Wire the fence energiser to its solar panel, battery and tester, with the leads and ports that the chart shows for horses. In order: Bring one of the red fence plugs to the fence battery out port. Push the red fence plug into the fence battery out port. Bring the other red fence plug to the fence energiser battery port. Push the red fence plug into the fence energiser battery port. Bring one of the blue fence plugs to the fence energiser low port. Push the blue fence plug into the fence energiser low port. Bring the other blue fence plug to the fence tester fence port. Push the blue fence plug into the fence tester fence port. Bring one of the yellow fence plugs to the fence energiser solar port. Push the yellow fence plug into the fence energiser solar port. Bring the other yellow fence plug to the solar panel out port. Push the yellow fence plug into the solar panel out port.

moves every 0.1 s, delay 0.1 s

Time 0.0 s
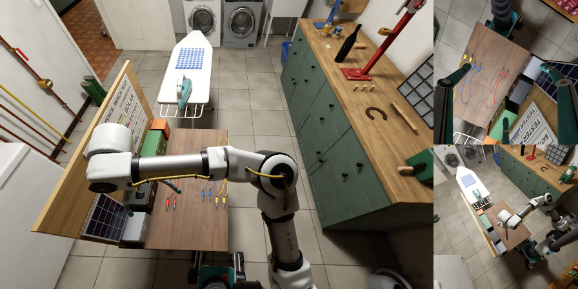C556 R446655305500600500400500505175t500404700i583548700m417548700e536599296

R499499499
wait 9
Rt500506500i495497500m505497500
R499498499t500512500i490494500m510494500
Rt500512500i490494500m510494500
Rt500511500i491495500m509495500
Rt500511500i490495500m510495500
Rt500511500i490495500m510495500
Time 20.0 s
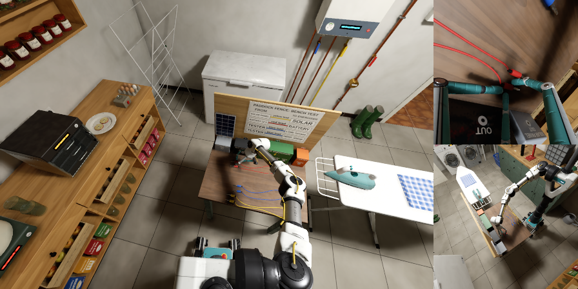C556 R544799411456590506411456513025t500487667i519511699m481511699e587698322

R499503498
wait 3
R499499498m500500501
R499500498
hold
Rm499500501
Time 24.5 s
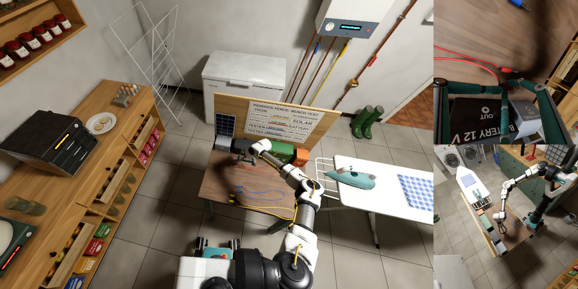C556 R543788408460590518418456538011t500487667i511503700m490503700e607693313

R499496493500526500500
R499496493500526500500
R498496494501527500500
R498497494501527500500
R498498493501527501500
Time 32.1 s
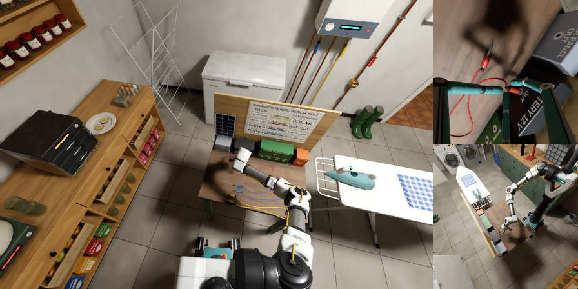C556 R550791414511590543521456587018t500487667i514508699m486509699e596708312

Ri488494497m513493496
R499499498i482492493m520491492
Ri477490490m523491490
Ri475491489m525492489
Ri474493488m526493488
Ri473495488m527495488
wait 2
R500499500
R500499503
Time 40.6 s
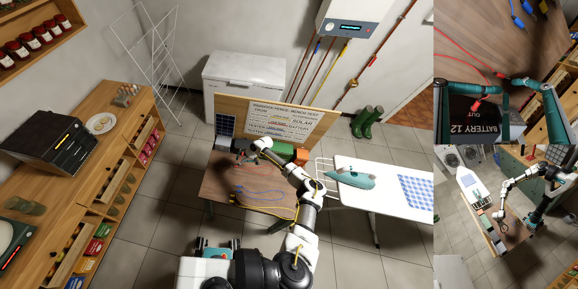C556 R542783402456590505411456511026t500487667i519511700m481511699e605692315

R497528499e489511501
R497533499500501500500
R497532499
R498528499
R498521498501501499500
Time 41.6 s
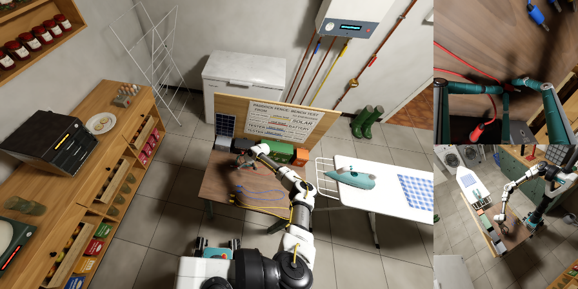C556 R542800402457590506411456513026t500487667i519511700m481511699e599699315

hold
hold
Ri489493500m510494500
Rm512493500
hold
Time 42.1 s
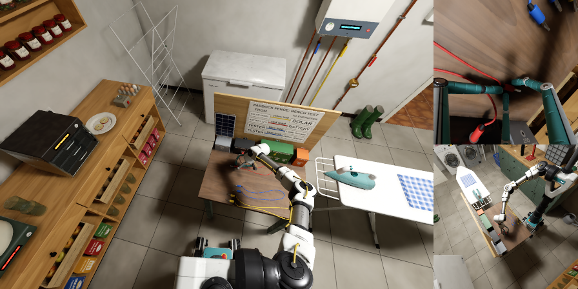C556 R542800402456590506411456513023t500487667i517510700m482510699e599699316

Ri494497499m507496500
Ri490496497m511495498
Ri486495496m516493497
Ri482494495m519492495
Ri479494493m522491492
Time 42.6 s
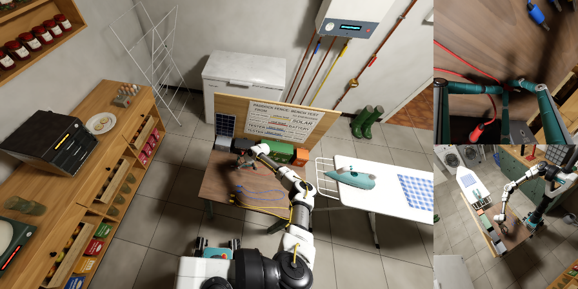C556 R541800402456590506411456513013t500487667i512505701m488505701e599699316

Ri476495491m524492490
hold
hold
R500496498
R500491498
R500482498
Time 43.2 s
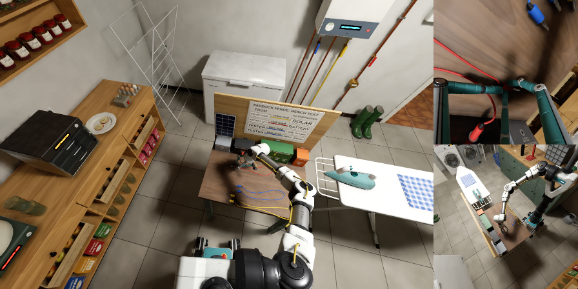C556 R542799402456590506411456513011t500487667i511503701m489504701e599699316

R499472499500501500500
R502468498500504500500
R506469497500509500500e523484492
R511476495500515500500
R516484494500520500500
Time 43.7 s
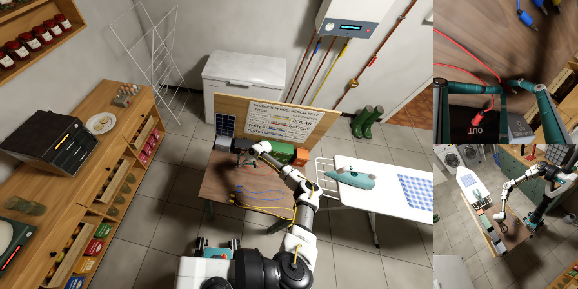C556 R543790401457590508412456517011t500487667i510504701m489499700e607694313

R519490493500523500500
R520494492500525501500
R520497492500526501500
R520498492500526501500
R519498492500526500500i515499505m482511508
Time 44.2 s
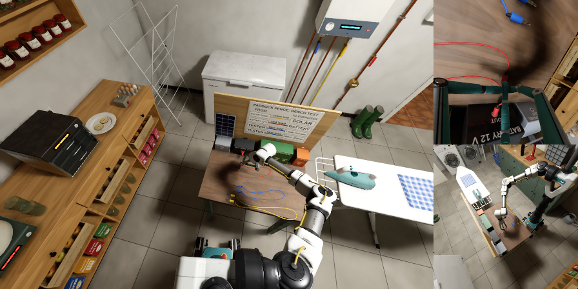C556 R550787400461590520420456541010t500487667i493505695m511493692e615692307

R519498492500527500500
R519498493501527500500i514499504
R519498492501527500500
R519498493501527500500
R519498493500527500500
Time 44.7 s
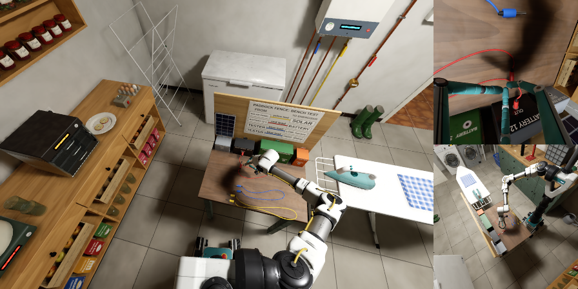C556 R558787399470590532439456566007t500487667i507504700m493504700e622693299

R519498493500527500500e509504485
R520498493500526500500
R519498494501526500500
R519498494501526500500
R519499494500527500500
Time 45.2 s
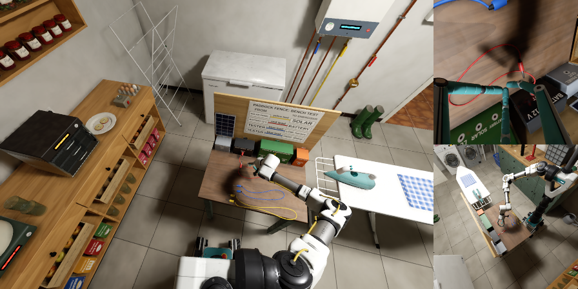C556 R567787397483590540465456583007t500487667i507504700m493504700e625695293

R519498495500527500500
R519499494500527500500
R519498495501527500500
R518499496501526500500
R518500500501524500500
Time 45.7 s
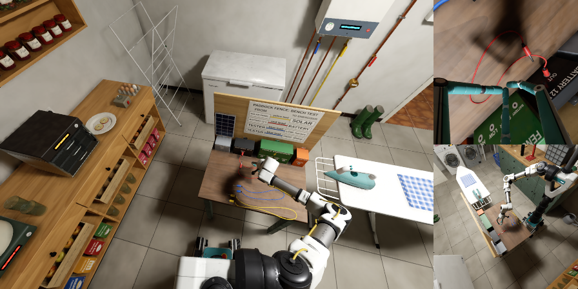C556 R576787396499590544499456590007t500487667i507504700m493504700e625699289

R517504506500520500500
R515507512500516499500
R510509514e489504511
R506508512500506499500
R503505508
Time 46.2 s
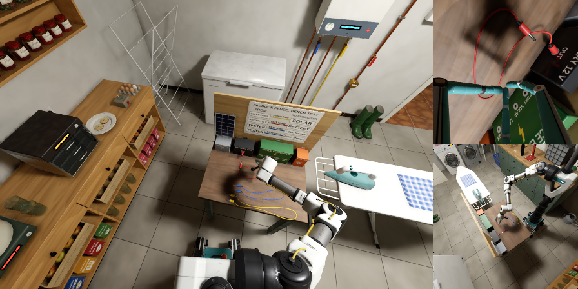C556 R583789399510590543520456588007t500487667i507504700m493504700e622702292

hold
R500499501500500500500
hold
hold
hold
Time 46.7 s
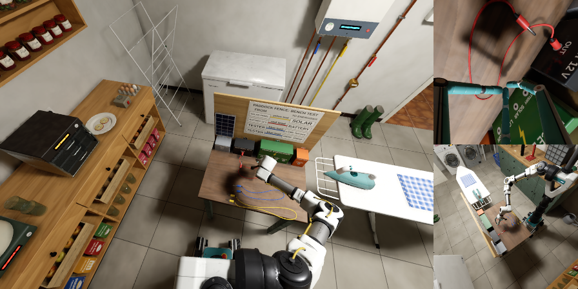C556 R584790400510590543521456587007t500487667i507504700m493504700e621703293

hold
Ri512507500m488507500
hold
hold
hold
hold
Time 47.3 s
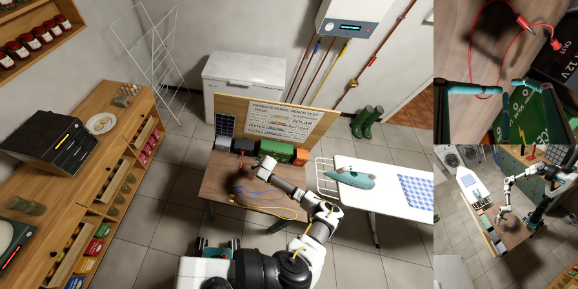C556 R584790400510590543521456587025t500487667i519511700m481511700e621702293

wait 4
R499496499
R498491498
R498482497
R497474496
R494465494
R488461494
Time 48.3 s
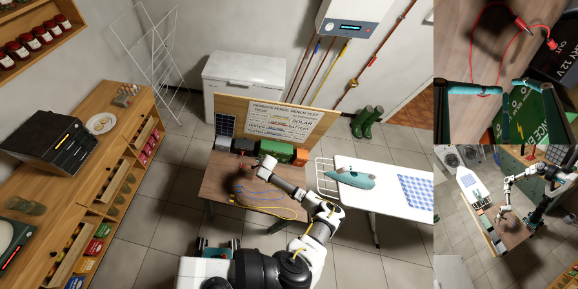C556 R584787400510590543521456587025t500487667i519511700m481511700e622701292

R473467495500499500500
R458479498e490500514
R444494500500498500500e479508521
R438505502500498500500
R437511503500498500500
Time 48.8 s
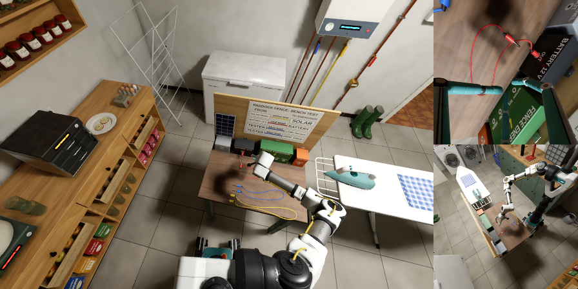C556 R571777399509590543520456588025t500487667i519511700m481511700e619700298

R441512503500498500500
R448511502500498500500
R458510502
R468507501
R479505500
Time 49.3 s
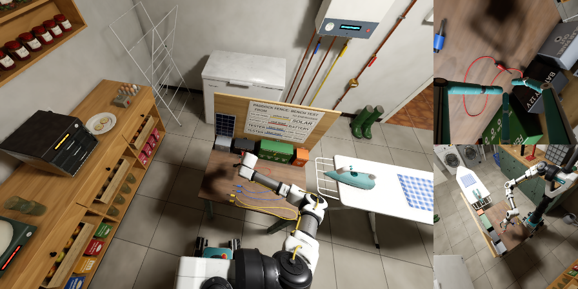C556 R552781400508590543518456588025t500487667i519511700m481511700e609706303

R487502499
hold
R497499499
hold
hold
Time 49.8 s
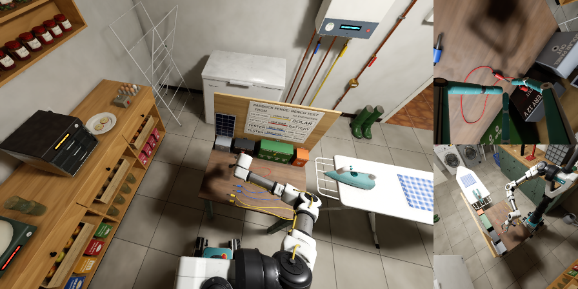C556 R547782400508590543517456588025t500487667i519511700m481511700e606708305

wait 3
R499502499501500499500e502499500
R499506498502501499500e501502498
R499513496505502498500e499508495
R499520495507504498500e497514490
R498528494509505498500e494520488
R498531494510505498500e492522487
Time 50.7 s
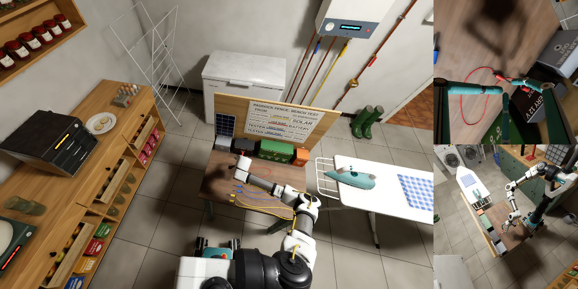C556 R547786400510588546518453586025t500487667i519511700m481511700e605709304

R498531495508504498500e492520489
R498526497
R499520498503501499500
R499515499
R499509499
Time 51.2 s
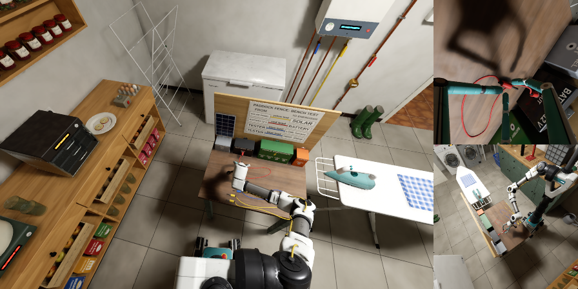C556 R547796399515583553521445581025t500487667i519511700m481511700e602716301

hold
hold
hold
hold
Ri490495500m512494500
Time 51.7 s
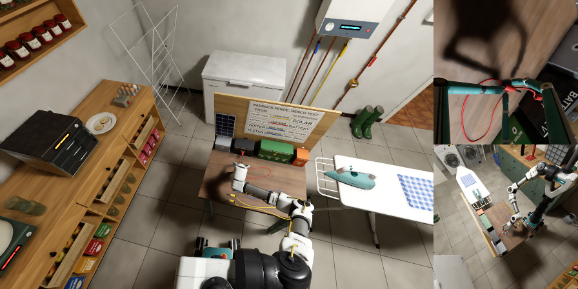C556 R547799399515583554521444580025t500487667i519511700m481511700e602717300

Ri488493500
hold
Ri492496499m506497499
Ri488496497m510496497
Ri485495495m514496496
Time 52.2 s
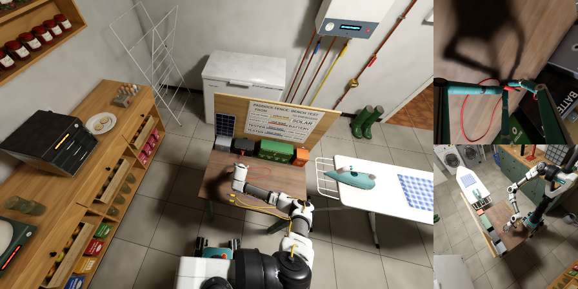C556 R547799399515583554521444580013t500487667i512505701m488505701e602717300

Ri482495494m518496495
Ri479495492m521497493
Ri477496491m524498491
hold
hold
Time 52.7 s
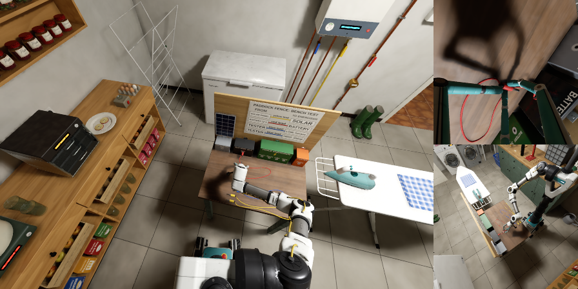C556 R547799399515583554521444580011t500487667i511504700m489504701e602717300

R499495499
R499489499
R499480499
R501472499
R508468498499500500500
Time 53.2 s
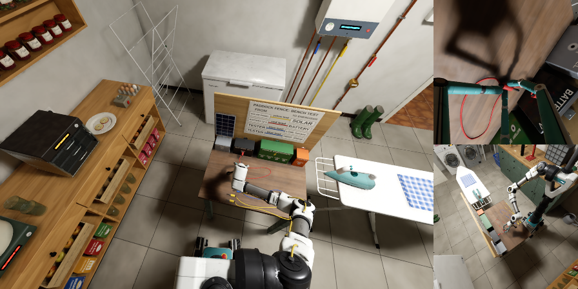C556 R547795399515583554521444580011t500487667i511504700m489503700e603716300

R518468497498500500500e522480499
R533475496496499501500
R546484494495499501500
R556492493494498502500
R560496493494498502500
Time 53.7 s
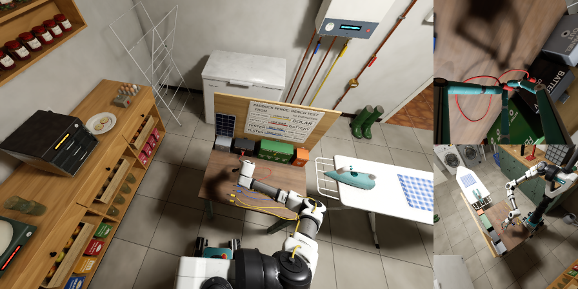C556 R558787398513585551521447582011t500487667i511504700m489503700e610710299

R561497493494498502500e535475480
R559499495494498501500
R550503503495499501500
R538508511496499501500
R524508515
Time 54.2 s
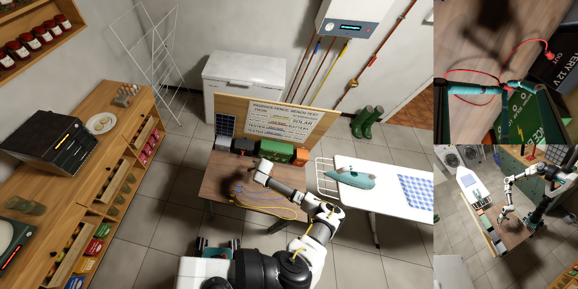C556 R580788397510589544520455587011t500487667i511504700m489503700e623702292

R513507514
R505504509
R501502504
hold
hold
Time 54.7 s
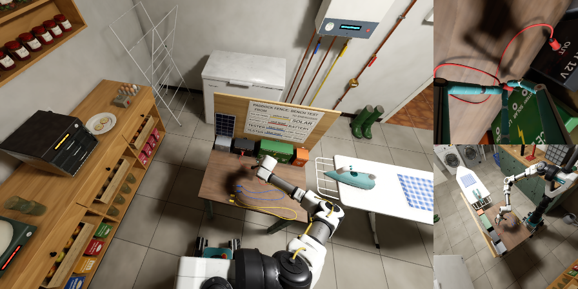C556 R584790401510590543520456587011t500487667i511504700m489503700e621702293

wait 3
R500499502
R501499506
R503499511500499500500
R503499515
R504498515
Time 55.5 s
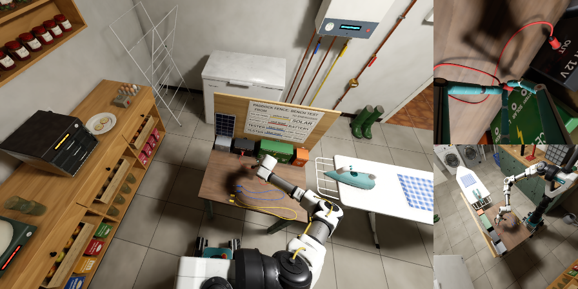C556 R584790403510590543520456588011t500487667i511504700m489503700e620702295

R503498514500499499500
R502498511
R501498509
hold
hold
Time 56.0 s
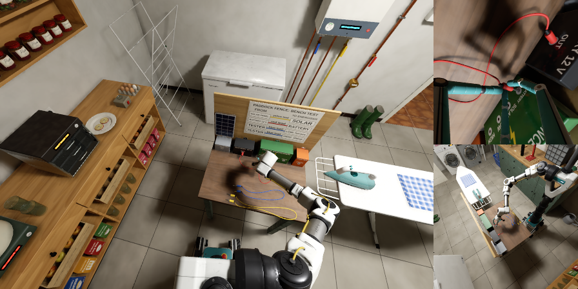C556 R586790408510590543519456588011t500487667i511504700m489504700e618702297

hold
hold
R500498502
R501498505
R501497508
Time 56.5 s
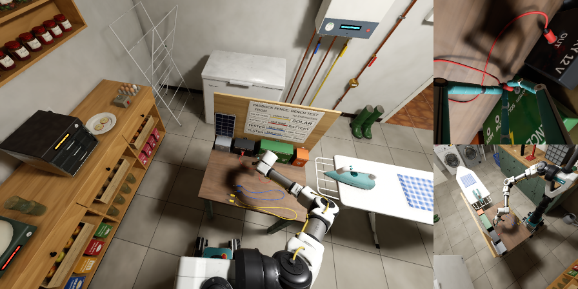C556 R586790409510590543519456588011t500487667i511503700m489503700e618702298

R502497510i494503499m506503499
R502497511i491507498m508506499
R502497511i487510498m511510499
R502498508i484511497m515511498
R501498505501500500500i481509496m517510497
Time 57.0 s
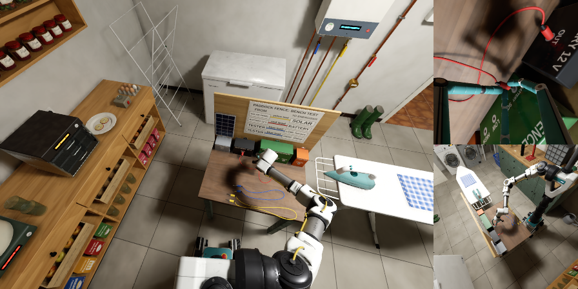C556 R587790412510590543519456588012t500487667i511505700m489504700e616702300

Ri479505495m519507495
Ri504491500m497491499
hold
hold
Ri501494500
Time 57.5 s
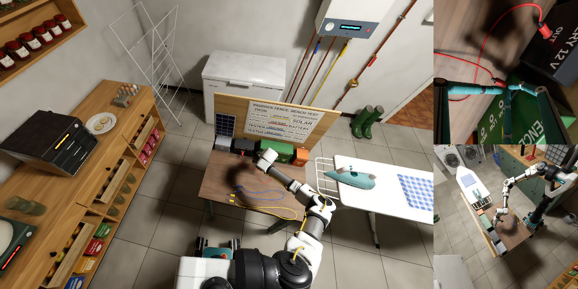C556 R587790413510590543519456588008t500487667i508506700m493505699e616702300

Ri500494499
Ri513505500m490506500
Ri511507498
Ri510509498
Ri503505500
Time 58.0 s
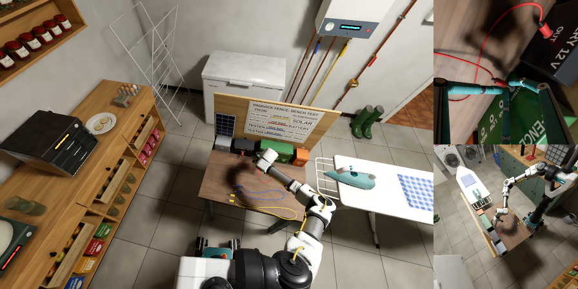C556 R587790413510590543519456588020t500487667i517508699m485509699e616702300

Ri499500501
Ri497498501
hold
hold
hold
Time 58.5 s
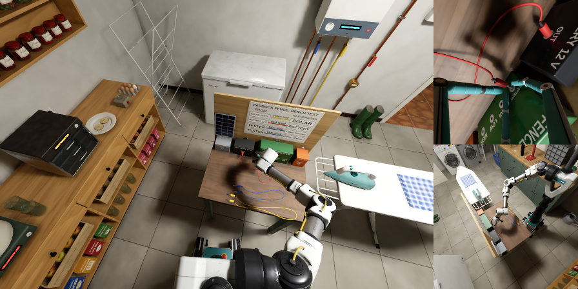C556 R587790413510590543519456588023t500487667i517510699m483510699e616702300

hold
R498500496501500500500
R497501493503500499500
R496504487505501499500e508504488
R494505483507502498500e510506484
R494506483507502499500
R494505485506501499500
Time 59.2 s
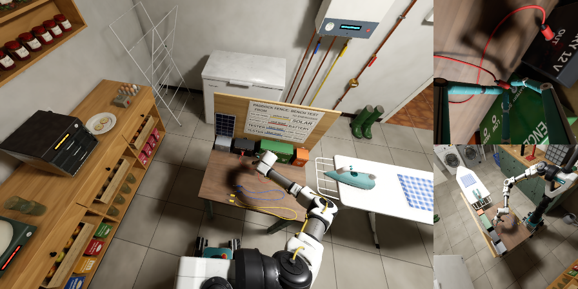C556 R587791411511588547519452586023t500487667i517510699m483510699e617703297

hold
hold
hold
R499498498501500500500
hold
